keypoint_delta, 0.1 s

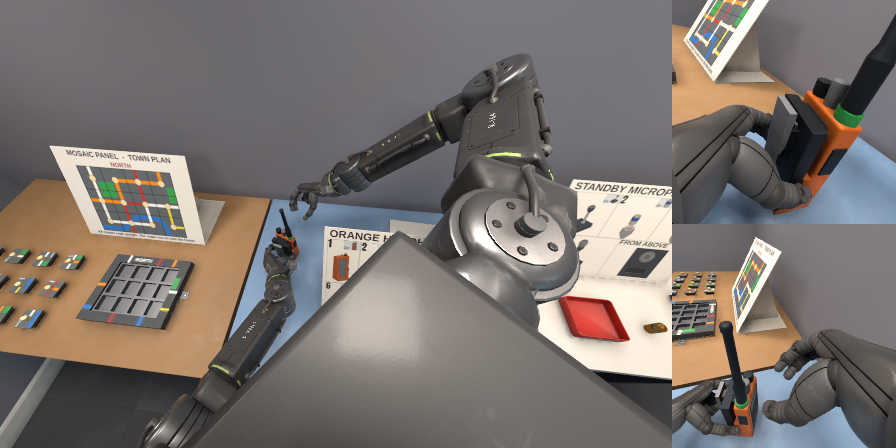R -100 545 392, -39 82 -42, -72 0 69, 32, tips 12 17 105, 20 62 105, 5 62 105, -9 34 55, -18 33 50. L -161 690 345, 35 56 75, 91 0 -42, 53, tips 14 -7 104, 21 -73 105, 6 -73 106, -9 -36 47, -18 -35 42. Base. Head -45 57. Camera 738, 0 84 54, 100 0 0

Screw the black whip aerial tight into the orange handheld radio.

R500500500496500503503500497t499500500m500500500r500500500l501500499 L500500499504500499496501503t500500500i500500500m500499500r500501500l500500500 B500500500 E501500
